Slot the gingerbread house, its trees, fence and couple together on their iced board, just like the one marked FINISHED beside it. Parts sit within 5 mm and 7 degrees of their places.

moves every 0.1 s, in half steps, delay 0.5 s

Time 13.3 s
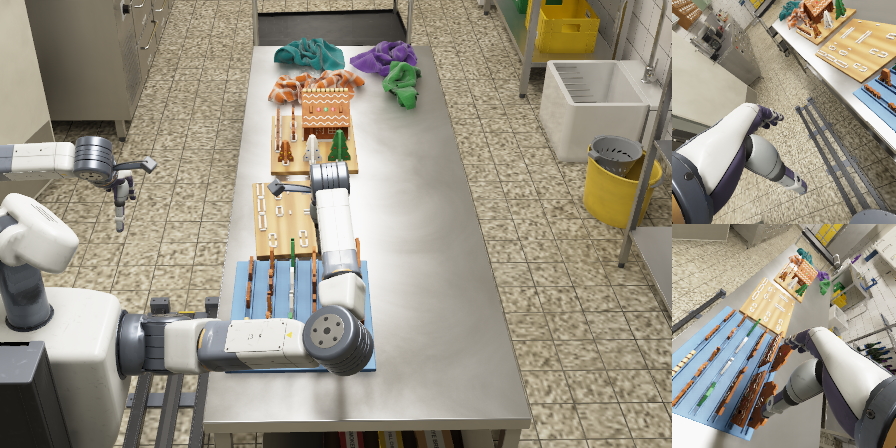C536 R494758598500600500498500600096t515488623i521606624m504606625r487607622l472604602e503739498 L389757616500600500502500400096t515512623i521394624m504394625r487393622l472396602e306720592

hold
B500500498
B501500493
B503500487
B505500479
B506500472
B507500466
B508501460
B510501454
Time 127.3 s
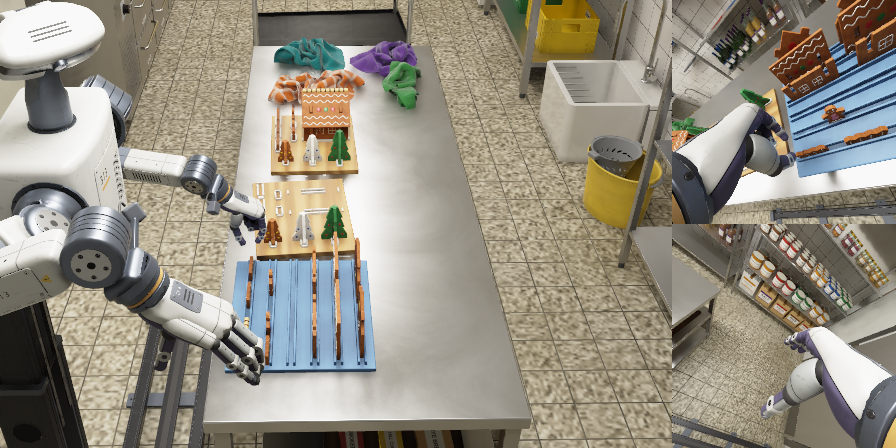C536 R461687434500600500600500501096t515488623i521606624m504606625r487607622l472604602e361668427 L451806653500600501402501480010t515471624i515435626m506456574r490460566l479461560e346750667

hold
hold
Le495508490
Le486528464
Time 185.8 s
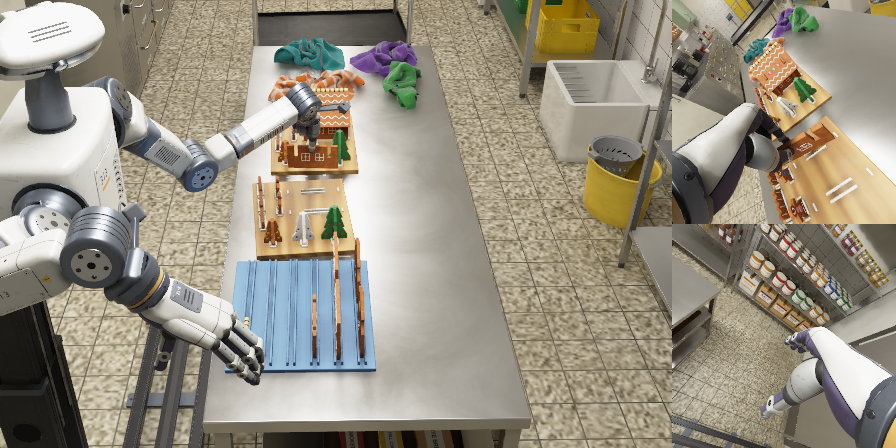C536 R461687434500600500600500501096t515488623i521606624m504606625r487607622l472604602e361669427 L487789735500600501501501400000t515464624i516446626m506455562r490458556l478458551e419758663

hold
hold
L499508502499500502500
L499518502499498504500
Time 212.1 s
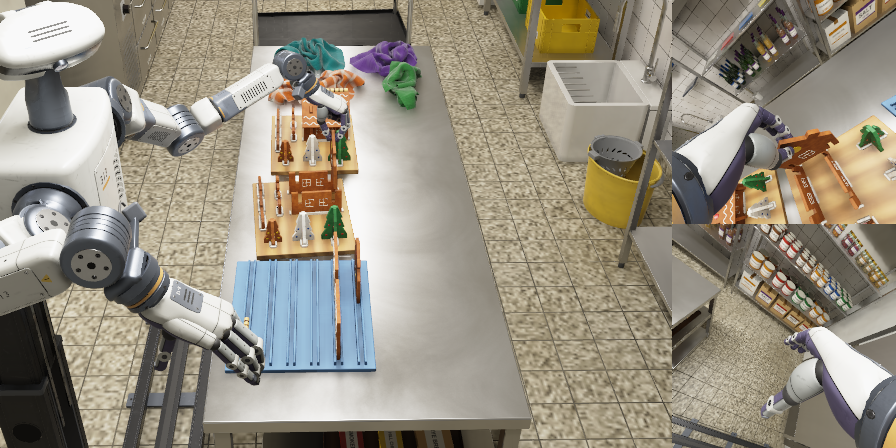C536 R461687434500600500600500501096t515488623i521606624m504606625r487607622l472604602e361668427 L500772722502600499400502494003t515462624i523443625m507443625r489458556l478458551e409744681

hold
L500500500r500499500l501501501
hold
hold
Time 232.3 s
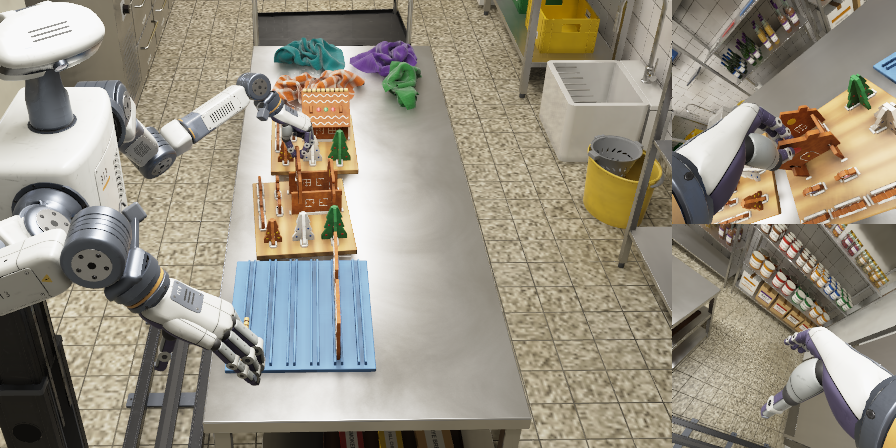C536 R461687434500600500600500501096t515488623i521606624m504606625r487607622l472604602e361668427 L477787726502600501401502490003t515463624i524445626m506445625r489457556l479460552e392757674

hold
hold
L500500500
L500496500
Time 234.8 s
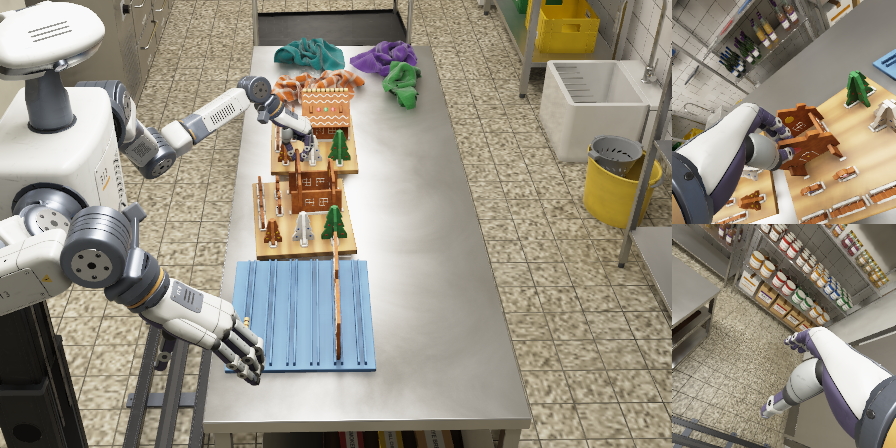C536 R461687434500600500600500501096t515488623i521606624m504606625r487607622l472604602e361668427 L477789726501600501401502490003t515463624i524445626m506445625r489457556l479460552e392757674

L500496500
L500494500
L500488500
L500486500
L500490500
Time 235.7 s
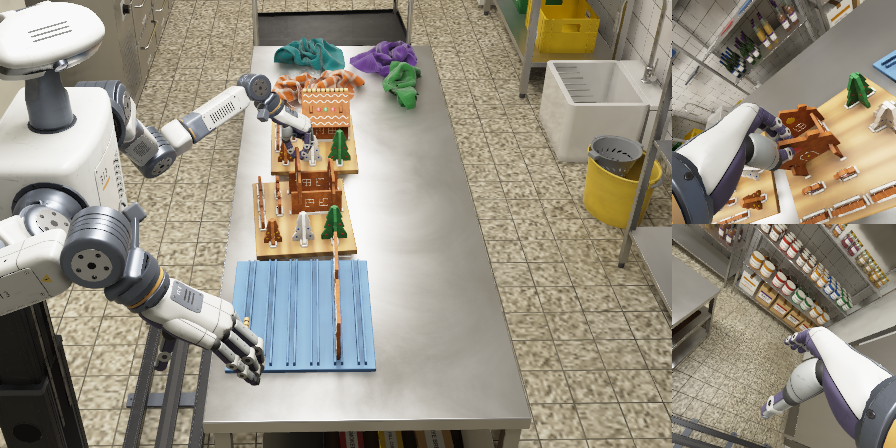C536 R461687434500600500600500501096t515488623i521606624m504606625r487607622l472604602e361668427 L477788726501600501401501490003t515463624i524445626m506445625r489457556l479460552e392756675

L500504500
L500510500
L500512500
L499512497
L498508499
L500504500
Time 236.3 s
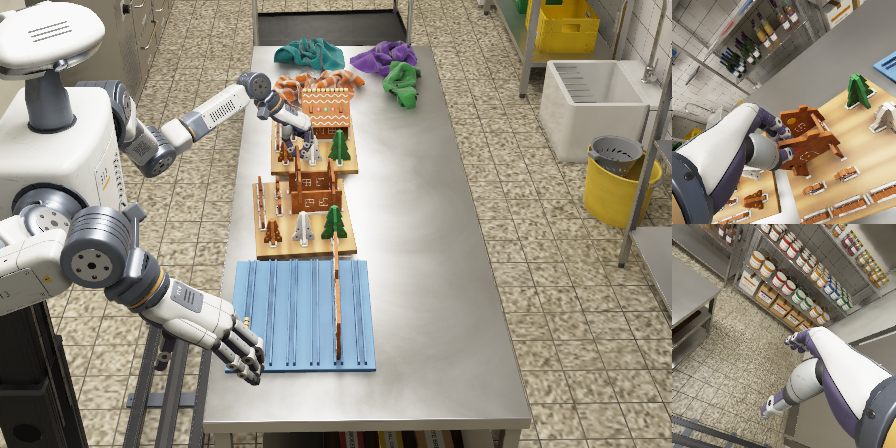C536 R461687434500600500600500501096t515488623i521606624m504606625r487607622l472604602e361668427 L477787726501600501401501490003t515463624i524445626m506445625r489457556l479460552e392756675

hold
L500502500
hold
hold
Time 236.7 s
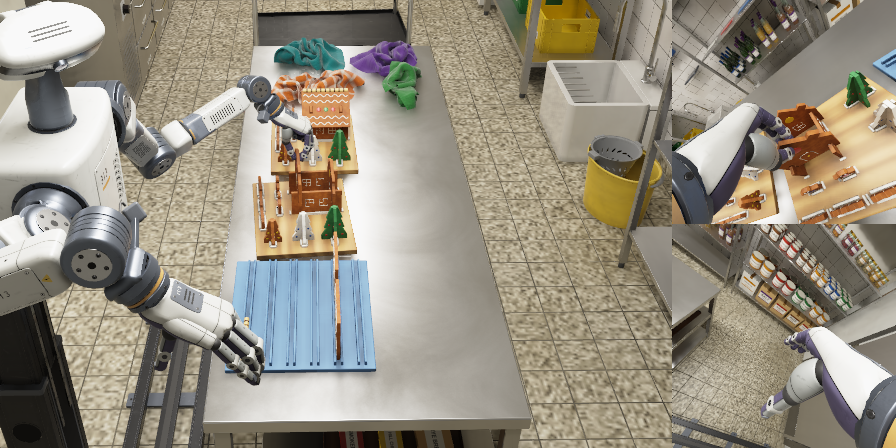C536 R461687434500600500600500501096t515488623i521606624m504606625r487607622l472604602e361668427 L477789726501600501401501490003t515463624i524445626m506445625r489457556l479460552e392757674

L500500500
L500498500
L500496500
hold
L500494500
L500494500
L500488500
L500486500
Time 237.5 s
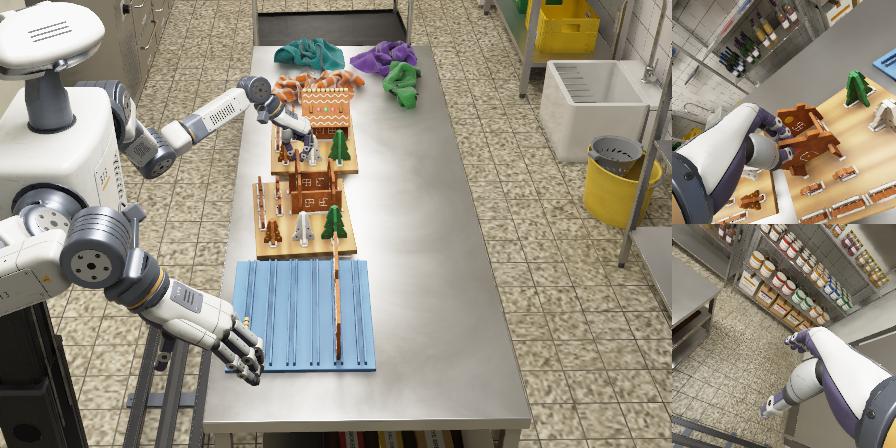C536 R461687434500600500600500501096t515488623i521606624m504606625r487607622l472604602e361668427 L477789726501600501401501490003t515463624i524445626m506445625r489457556l479460552e392757674

hold
L500496500
hold
hold
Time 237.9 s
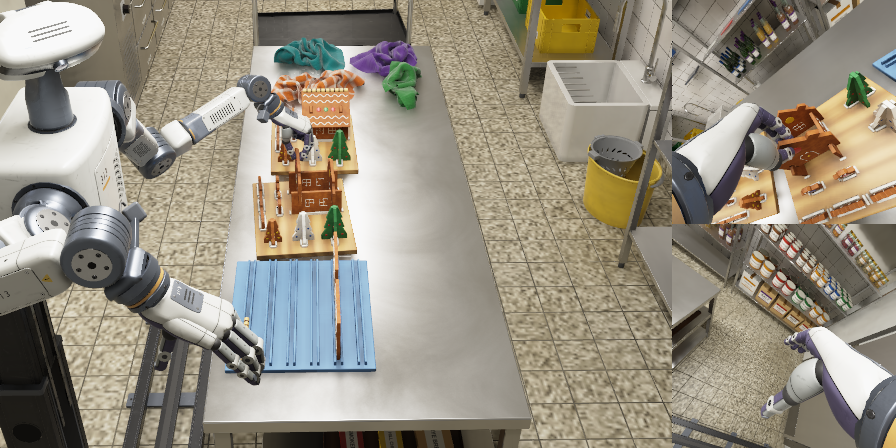C536 R461687434500600500600500501096t515488623i521606624m504606625r487607622l472604602e361668427 L477789726501600501401501490003t515463624i524445626m506445625r489457556l479460552e392757674

L500508500
L500514500
L500516500
L500512500
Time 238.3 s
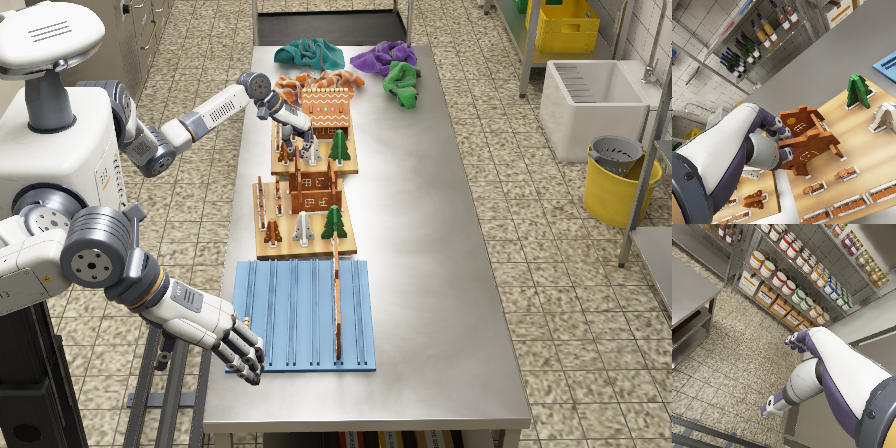C536 R461687434500600500600500501096t515488623i521606624m504606625r487607622l472604602e361668427 L477787726501600501401501490003t515463624i524445626m506445625r489457556l479460552e392756675

hold
hold
L500504500
L500506500
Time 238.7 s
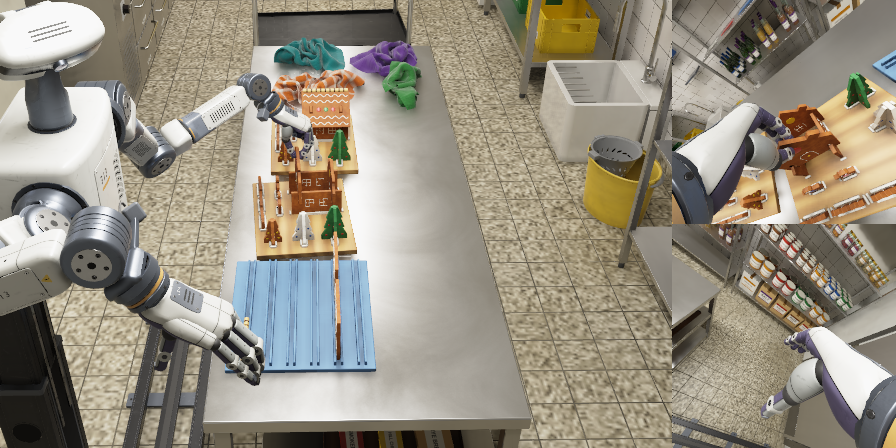C536 R461687434500600500600500501096t515488623i521606624m504606625r487607622l472604602e361668427 L477788726501600501401501490003t515463624i524445626m506445625r489457556l479460552e392756675

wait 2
L500502500
L500498500
L500496500
hold
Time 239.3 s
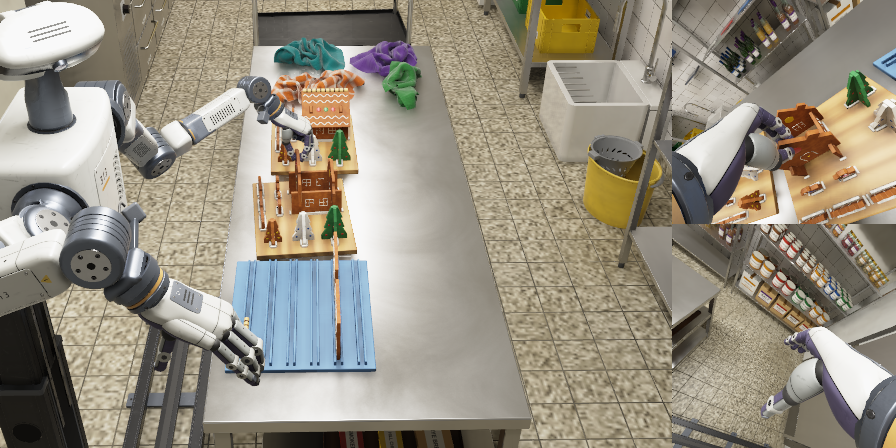C536 R461687434500600500600500501096t515488623i521606624m504606625r487607622l472604602e361668427 L477790726502600501401502490003t515463624i524445626m506445625r489457556l479460552e392757674

L500494500
L500494500
L500488500
L500486500
L500488500
hold
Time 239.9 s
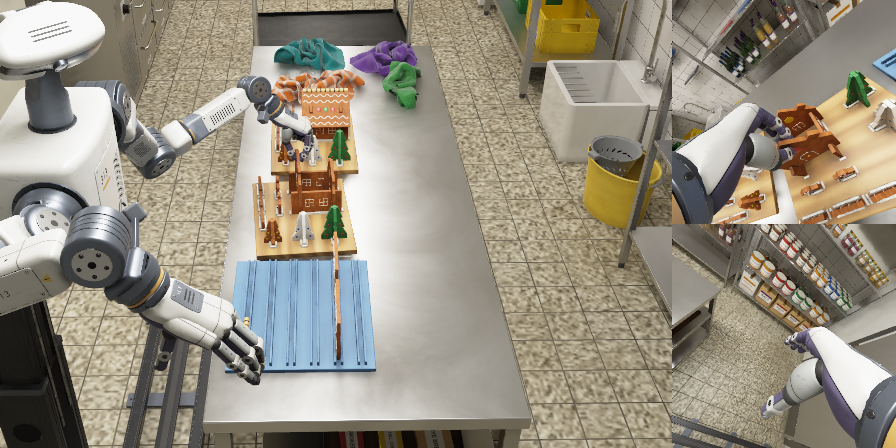C536 R461687434500600500600500501096t515488623i521606624m504606625r487607622l472604602e361668427 L477789726501600501401501490003t515463624i524445626m506445625r489457556l479460552e392757674

hold
hold
L498502499
L499506497
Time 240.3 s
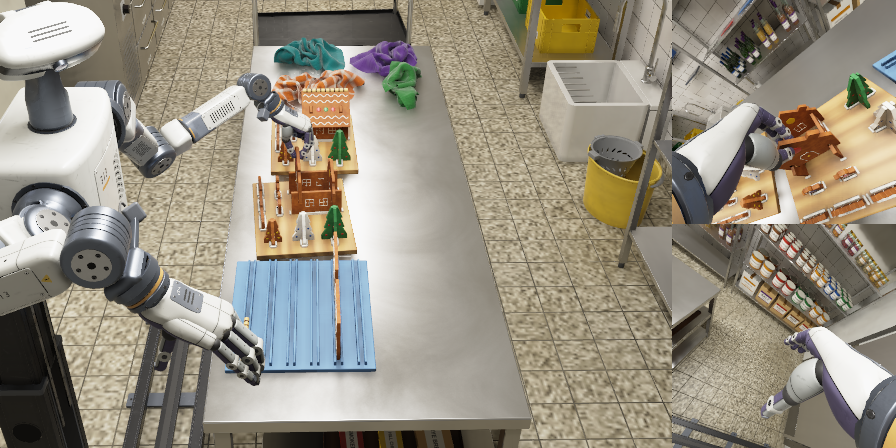C536 R461687434500600500600500501096t515488623i521606624m504606625r487607622l472604602e361668427 L477787726501600501401501490003t515463624i524445626m506445625r489457556l479460552e392756675

L501510498
L500512500
L500512500
L500510500
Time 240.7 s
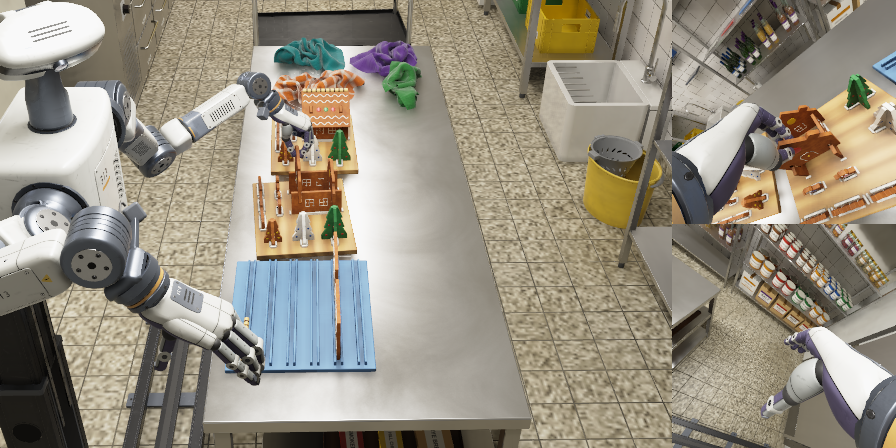C536 R461687434500600500600500501096t515488623i521606624m504606625r487607622l472604602e361668427 L477787726501600501401501490003t515463624i524445626m506445625r489457556l479460552e392756675

hold
hold
hold
hold
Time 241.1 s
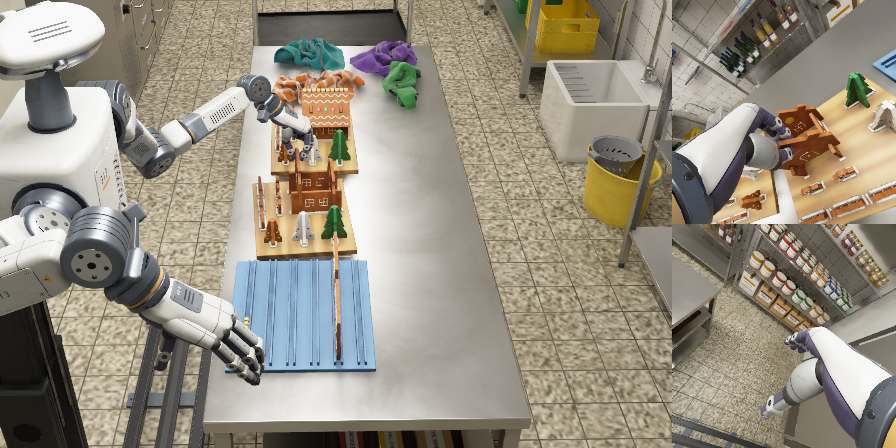C536 R461687434500600500600500501096t515488623i521606624m504606625r487607622l472604602e361668427 L477789726501600501401501490003t515463624i524445626m506445625r489457556l479460552e391757674

L500500500
L500498500
L500496500
hold
L500496500
L500494500
L500488500
L500484500
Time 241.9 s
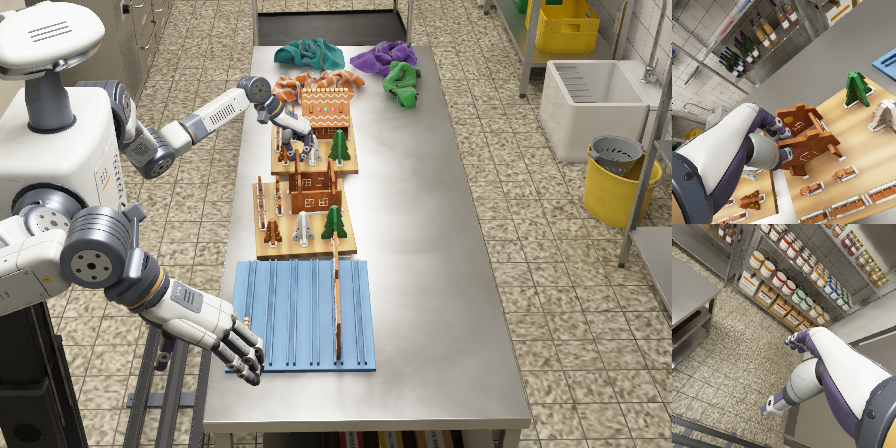C536 R461687434500600500600500501096t515488623i521606624m504606625r487607622l472604602e361668427 L477789726501600501401501490003t515463624i524445626m506445625r489457556l479460552e391757674

hold
hold
hold
L500502500
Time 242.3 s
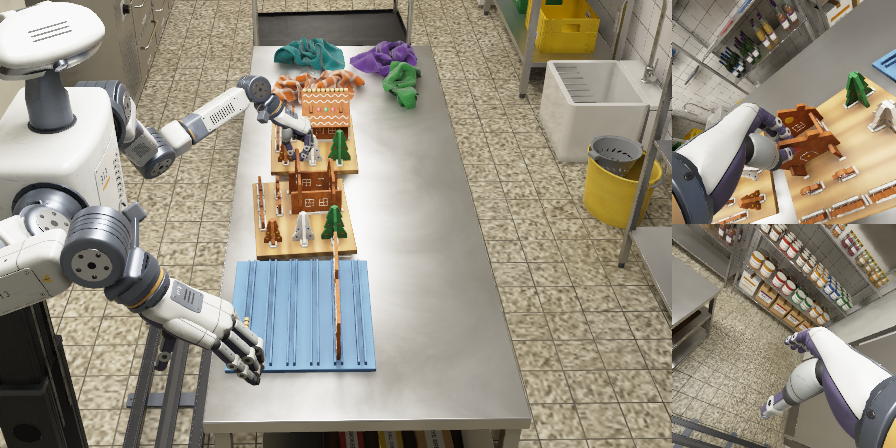C536 R461687434500600500600500501096t515488623i521606624m504606625r487607622l472604602e361668427 L477789726501600501401501490003t515463624i524445626m506445625r489457556l479460552e391757674

L499504502500502500500
L499508502
L499512502
L500512500
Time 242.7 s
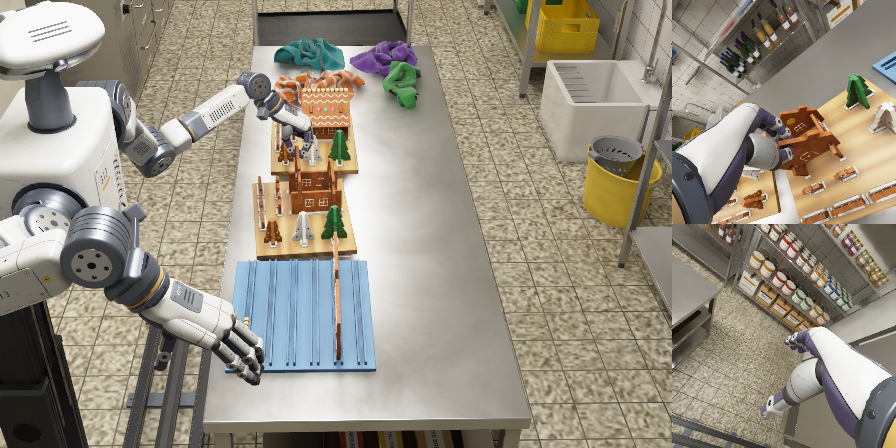C536 R461687434500600500600500501096t515488623i521606624m504606625r487607622l472604602e361668427 L477787726501600501401501490003t515463624i524445626m506445625r489457556l479460552e391756675

L500510500
hold
hold
hold
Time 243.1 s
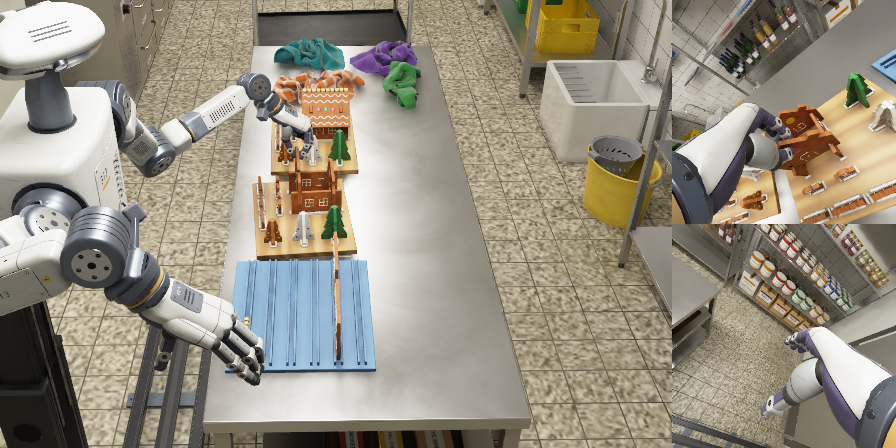C536 R461687434500600500600500501096t515488623i521606624m504606625r487607622l472604602e361668427 L477788726501600501400501491003t515463624i524445626m506445625r489457556l479460552e392756675

hold
L500498500
L500496500
L500496500
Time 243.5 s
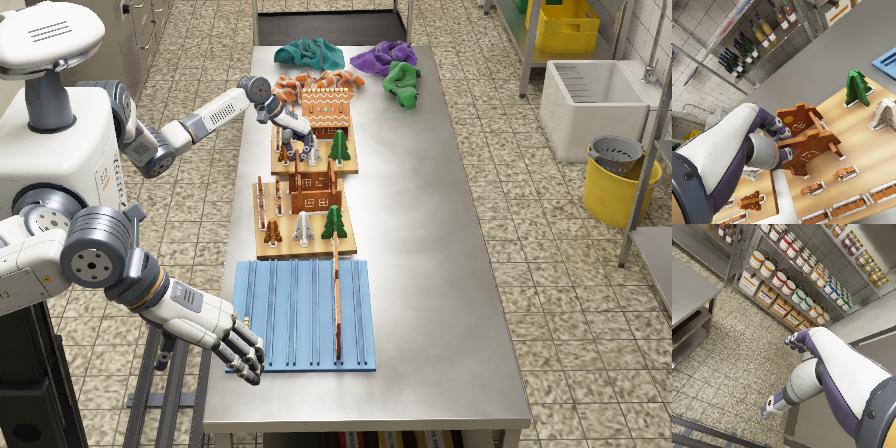C536 R461687434500600500600500501096t515488623i521606624m504606625r487607622l472604602e361668427 L477790726501600501400501491003t515463624i524445626m506445625r489457556l479460552e392756675

L500496500
L500494500
L500490500
L500486500
L501490498
hold
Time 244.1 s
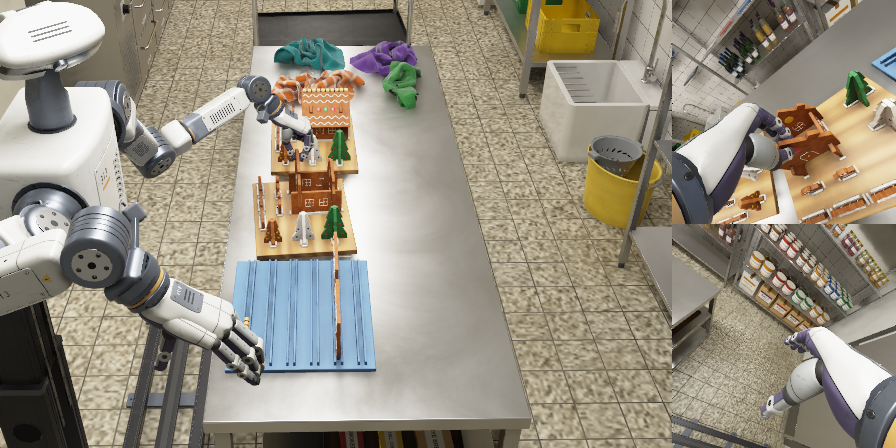C536 R461687434500600500600500501096t515488623i521606624m504606625r487607622l472604602e361668427 L477789726501600501400501491003t515463624i524445626m506445625r489457556l479460552e392756675

L500500500
hold
hold
L498500499500498500500
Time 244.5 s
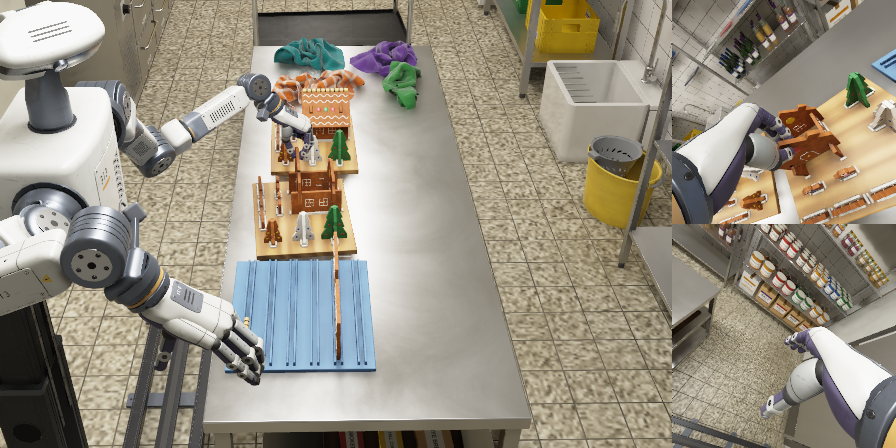C536 R461687434500600500600500501096t515488623i521606624m504606625r487607622l472604602e361668427 L477788726501600501400501491003t515463624i524445626m506445625r489457556l479460552e392756675

L499504497500496500500
L501508498
L501512498
L500512500
L500510500
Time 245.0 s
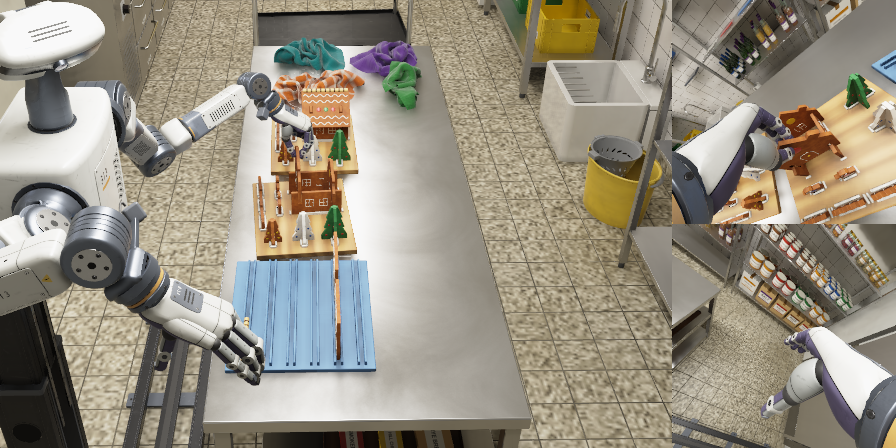C536 R461687434500600500600500501096t515488623i521606624m504606625r487607622l472604602e361668427 L477787726501600501400501491003t515463624i524445626m506445625r489457556l479460552e392756675

hold
hold
hold
L499500502
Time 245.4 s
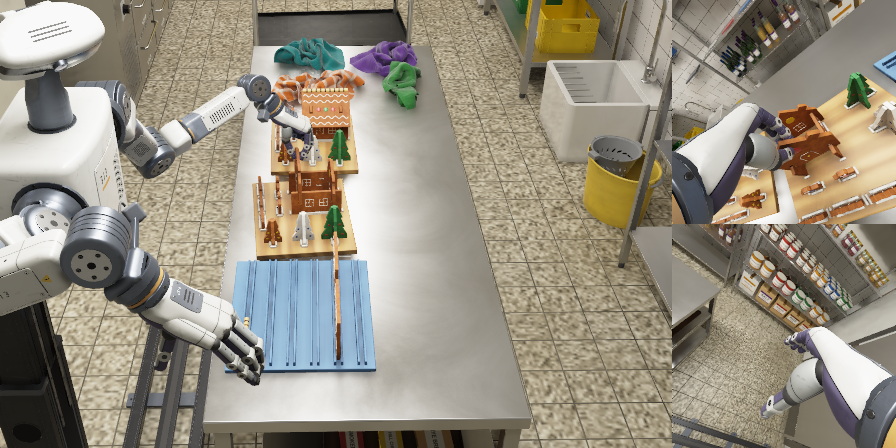C536 R461687434500600500600500501096t515488623i521606624m504606625r487607622l472604602e361668427 L477789726501600501401501489003t515463624i524445626m506445625r489457556l479460552e391757674

L499498502
L500496500
hold
L500496500
L500494500
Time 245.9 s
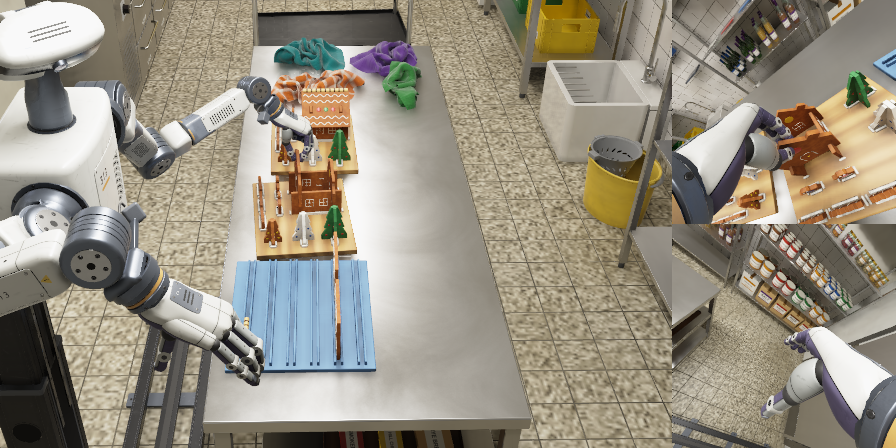C536 R461687434500600500600500501096t515488623i521606624m504606625r487607622l472604602e361668427 L477790726501600501401501489003t515463624i524445626m506445625r489457556l479460552e391757674

L500488500
L500486500
L500490500
hold
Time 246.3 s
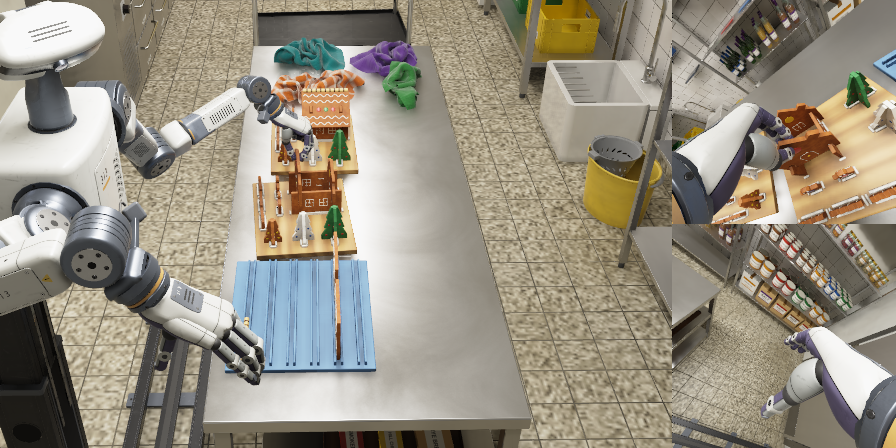C536 R461687434500600500600500501096t515488623i521606624m504606625r487607622l472604602e361668427 L477789726501600501401501489003t515463624i524445626m506445625r489457556l479460552e391757674

hold
hold
L500502500
L500504500500502500500
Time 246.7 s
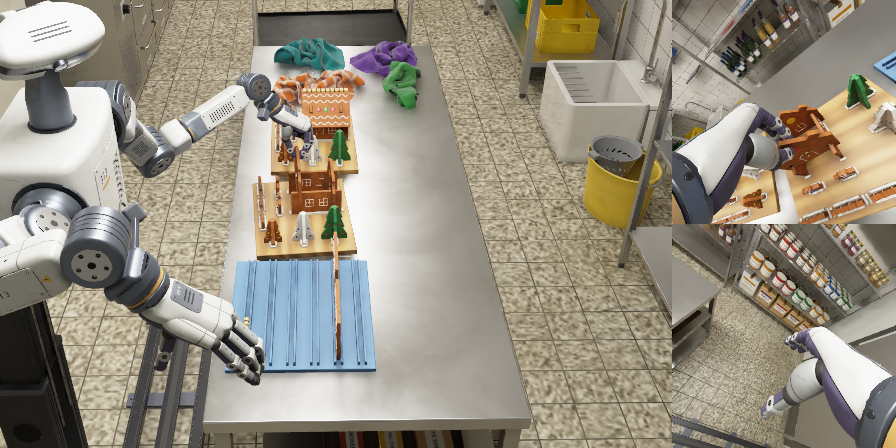C536 R461687434500600500600500501096t515488623i521606624m504606625r487607622l472604602e361668427 L477787726501600501401501489003t515463624i524445626m506445625r489457556l479460552e391756675

L499506497
L500506500
L500508500
L500506500
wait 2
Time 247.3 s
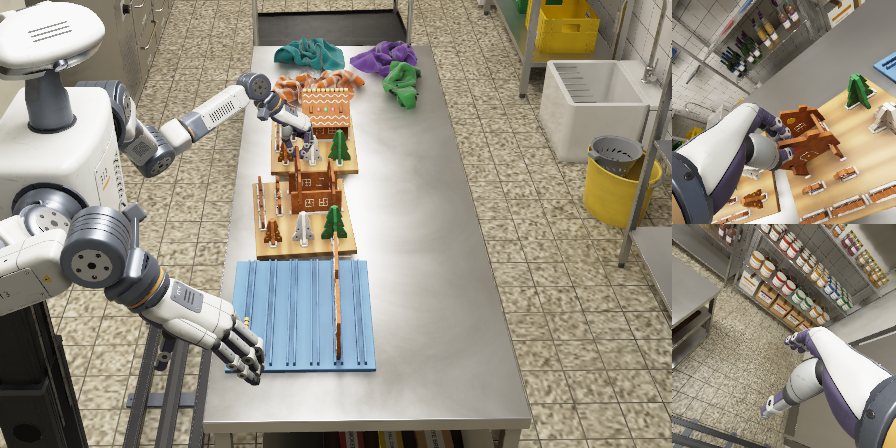C536 R461687434500600500600500501096t515488623i521606624m504606625r487607622l472604602e361668427 L477787726501600501401501490003t515463624i524445626m506445625r489457556l479460552e391756675

hold
L500500500
L500502500
L500504500
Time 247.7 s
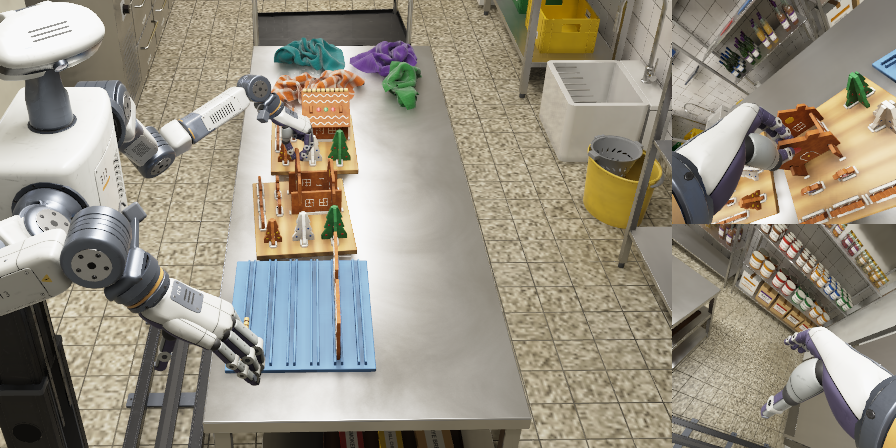C536 R461687434500600500600500501096t515488623i521606624m504606625r487607622l472604602e361668427 L477789726501600501401501490003t515463624i524445626m506445625r489457556l479460552e391756675

L500506500
hold
hold
L500502500
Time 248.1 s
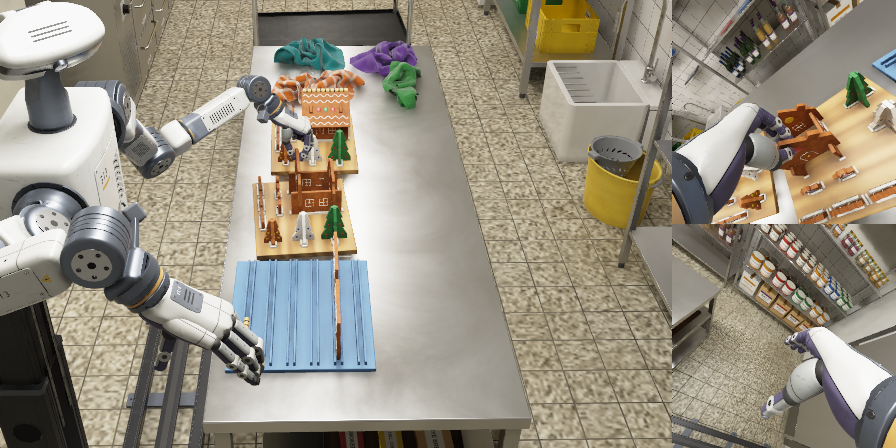C536 R461687434500600500600500501096t515488623i521606624m504606625r487607622l472604602e361668427 L477789726501600501401501490003t515463624i524445626m506445625r489457556l479460552e391756675

L502500501
L502498501
L502496501
hold
hold
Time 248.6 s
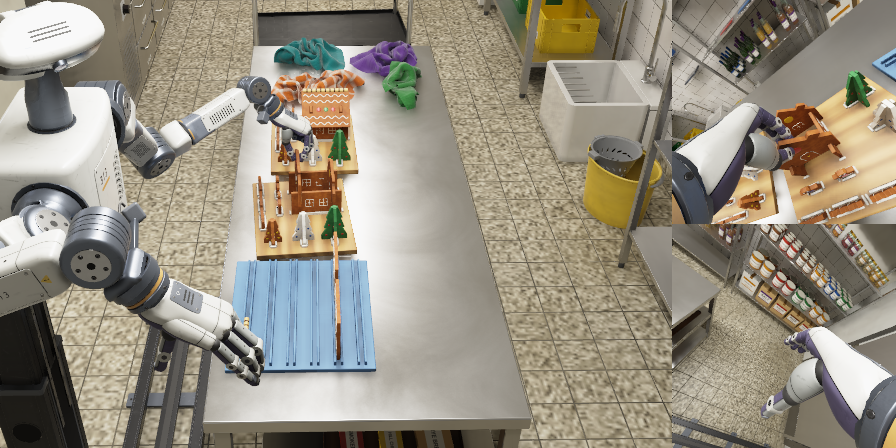C536 R461687434500600500600500501096t515488623i521606624m504606625r487607622l472604602e361668427 L477790726501600501401501490003t515463624i524445626m506445625r489457556l479460552e391757674

hold
L500500500
L500502500
L500504500
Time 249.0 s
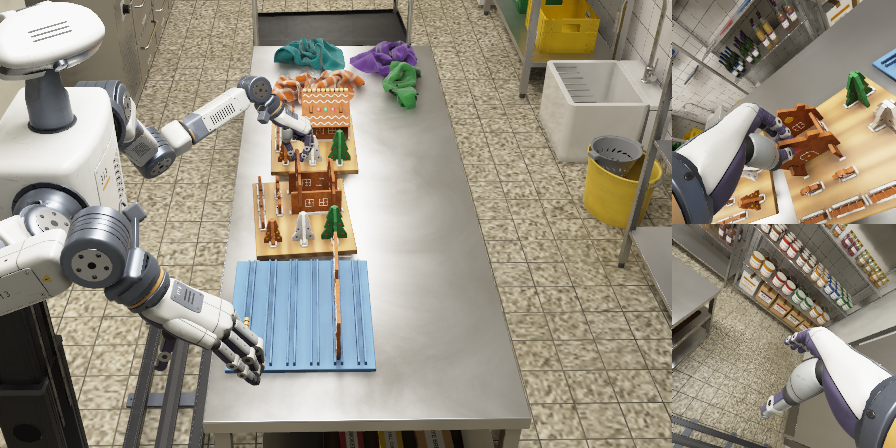C536 R461687434500600500600500501096t515488623i521606624m504606625r487607622l472604602e361668427 L477789726501600501401501490003t515463624i524445626m506445625r489457556l479460552e392756675

L500504500
hold
hold
L501500498
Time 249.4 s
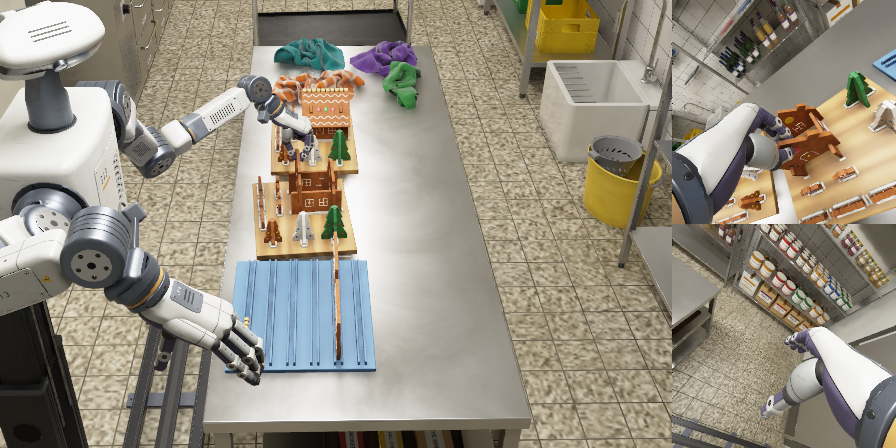C536 R461687434500600500600500501096t515488623i521606624m504606625r487607622l472604602e361668427 L477789726501600501401501490003t515463624i524445626m506445625r489457556l479460552e392756675

hold
L500500500
hold
L500506500
L498518499501500498500
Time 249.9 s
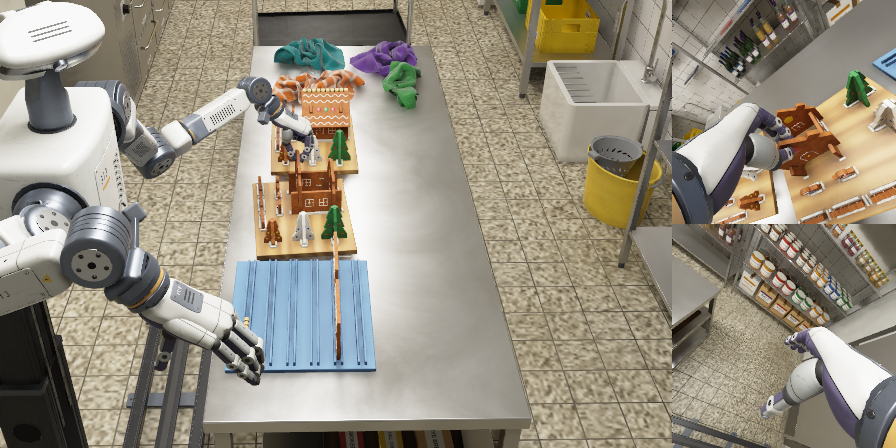C536 R461687434500600500600500501096t515488623i521606624m504606625r487607622l472604602e361668427 L477790726501600501401501490003t515463624i524445626m506445625r489457556l479460552e392757674

L498530499
L498530499
L500526500
L500520500
L500514500
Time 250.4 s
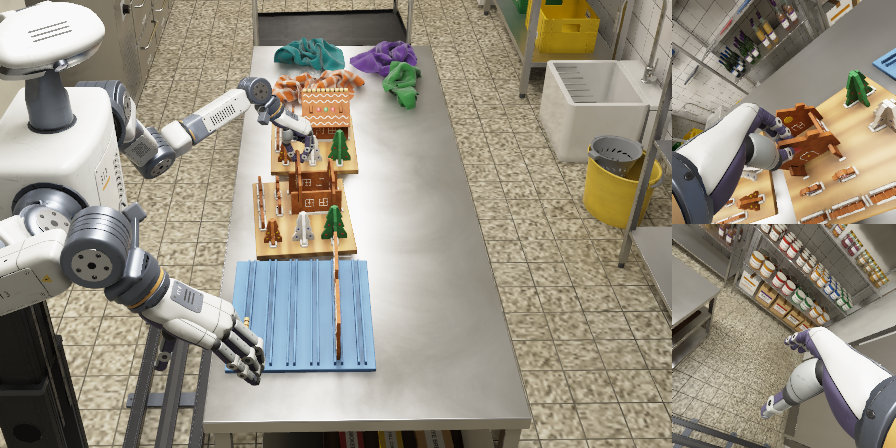C536 R461687434500600500600500501096t515488623i521606624m504606625r487607622l472604602e361668427 L478790726501600501401501490003t515463624i524445626m506445625r489457556l479460552e392757674

hold
hold
hold
Lt501494498i499504499m500503499l500500501
